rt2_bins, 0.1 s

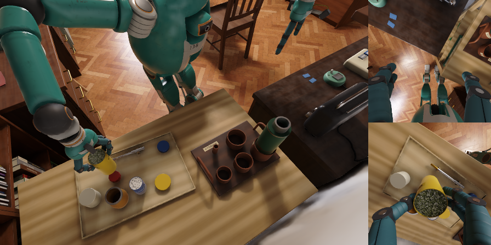R 212 -662 167, 1 0 -100, -13 99 0, 48, tips 0 -32 145, 12 33 147, -12 33 146. L 490 81 292, 0 0 -100, 0 -100 0, 126, tips 0 75 145, 12 -74 147, -12 -74 147. Base. Camera 588 -661 742, -35 41 -84, 79 61 -3

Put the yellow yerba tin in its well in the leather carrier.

0 144 142 134 128 128 132 188 128 128 128 128 128 128 128 128 128 128 128 128 128 128 128 0 128 128 128 128 128 128 128 128 128 128 128 128
